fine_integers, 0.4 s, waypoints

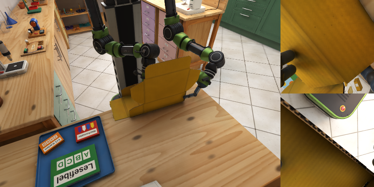R 412 -39 818, -18 22 -96, -64 71 29, 126, tips 0 -74 145, 12 73 147, -12 72 146. L 528 96 863, -16 -96 -22, 69 5 -72, 90, tips 0 55 146, 12 -53 146, -12 -52 147. Base. Camera 1006 -332 1407, -68 26 -69, 40 92 -5
41197,-3867,81801,10855,-28191,-4187,12610,0,-7394,14501,1151,7282,14676,-1151,7233,14649,52796,9561,86307,9728,19889,-16901,9000,0,5456,14576,1152,-5294,14650,-1151,-5214,14704,0,0,0

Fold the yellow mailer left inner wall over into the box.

40791,-3858,80846,10528,-27885,-4887,11503,0,-6602,14901,1152,7234,14651,-1151,7185,14748,52815,7942,85196,7636,21880,-11885,7111,0,4498,14551,1152,-4446,14627,-1152,-4644,14695,-23,-5,0
